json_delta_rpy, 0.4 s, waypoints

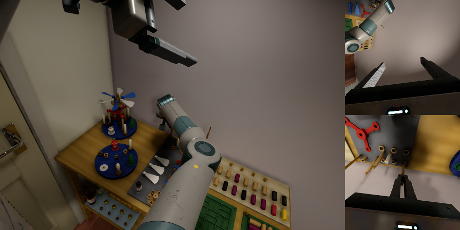R 808 122 921, 46 9 -89, -20 98 0, 11. L 518 -38 1504, 87 -20 -44, 46 64 61, 128. Base. Camera 163 -259 1610, 66 40 -63, 60 -79 12

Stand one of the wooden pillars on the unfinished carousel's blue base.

{"right": {"position": {"x": -31.9, "y": 14.0, "z": 39.7}, "grip": 0.00}, "left": {"position": {"x": 0.1, "y": 0.1, "z": 0.0}}, "base": {"forward": 0.0, "left": -0.1, "turn_left": 0.0}}
